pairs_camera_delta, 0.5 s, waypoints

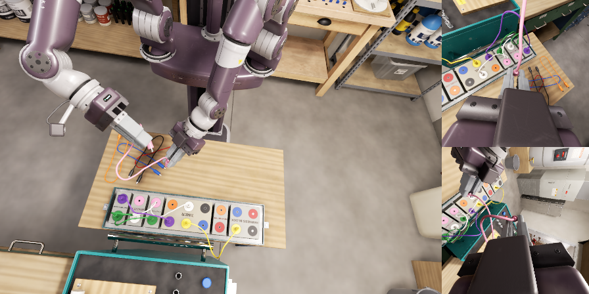R -176 -15 498, 67 64 38, 64 -22 -74, 11. L -158 43 681, -61 71 35, -68 -70 23, 11. Base. Camera 873, 11 -41 -90

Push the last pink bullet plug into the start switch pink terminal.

R: position x=-112 y=+36 z=+72 rotation rx=+23.6 ry=+19.1 rz=+28.7 grip=-11 | L: position x=-62 y=+109 z=+24 rotation rx=+7.0 ry=+2.4 rz=-9.6 grip=-11 | base forward=+0 left=+0 turn_left=+0.0
